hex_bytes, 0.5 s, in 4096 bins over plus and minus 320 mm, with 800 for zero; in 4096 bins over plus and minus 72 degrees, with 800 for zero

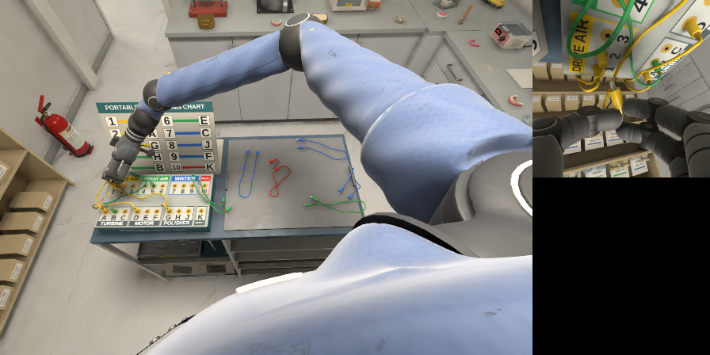R -540 740 462, -64 65 -41, 34 -23 -91, 0, tips 0 -10 159, 15 10 159, -15 5 160. Base. Head -25 58. Camera 900, 0 85 52, 100 0 0

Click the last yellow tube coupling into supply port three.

8D87C38977F47D77F7FF9800800800800800800800800800800800800800800
